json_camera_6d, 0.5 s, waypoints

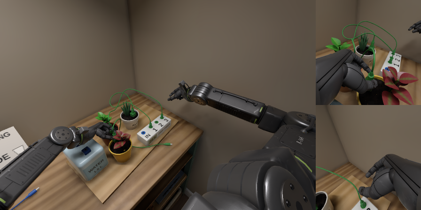R 63 -41 722, -73 39 56, 28 -58 76, 14, tips 13 20 104, 13 58 105, 5 36 62, -8 34 56, -18 32 50. L -189 128 618, 76 46 46, 10 61 -79, 9, tips 13 -24 104, 13 -55 105, 5 -37 53, -8 -36 47, -19 -35 43. Base. Head -46 37. Camera 622, 0 -79 -61
{"right": {"position": [0.063, -0.041, 0.722], "rotation": [-0.621, -0.715, -0.323, 0.275, -0.584, 0.764], "gripper": 0.014, "thumb": [0.013, 0.020, 0.104], "index": [0.013, 0.058, 0.105], "middle": [0.005, 0.036, 0.062], "ring": [-0.008, 0.034, 0.056], "little": [-0.018, 0.032, 0.050]}, "left": {"position": [-0.189, 0.128, 0.618], "rotation": [0.643, -0.644, -0.414, 0.103, 0.608, -0.787], "gripper": 0.009, "thumb": [0.013, -0.024, 0.104], "index": [0.013, -0.055, 0.105], "middle": [0.005, -0.037, 0.053], "ring": [-0.008, -0.036, 0.047], "little": [-0.019, -0.035, 0.043]}, "base": [0.000, 0.000, 0.000], "head": [-0.802, 0.652]}

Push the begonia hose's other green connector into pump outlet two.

{"right": {"position": [0.063, -0.041, 0.722], "rotation": [-0.621, -0.714, -0.323, 0.275, -0.584, 0.764], "gripper": 0.014, "thumb": [0.013, 0.020, 0.104], "index": [0.013, 0.058, 0.105], "middle": [0.005, 0.036, 0.062], "ring": [-0.008, 0.034, 0.055], "little": [-0.018, 0.032, 0.050]}, "left": {"position": [-0.204, 0.122, 0.611], "rotation": [0.643, -0.639, -0.422, 0.103, 0.618, -0.780], "gripper": 0.010, "thumb": [0.013, -0.024, 0.104], "index": [0.013, -0.056, 0.105], "middle": [0.005, -0.037, 0.061], "ring": [-0.008, -0.034, 0.053], "little": [-0.018, -0.034, 0.048]}, "base": [0.001, -0.001, 0.000], "head": [-0.801, 0.652]}
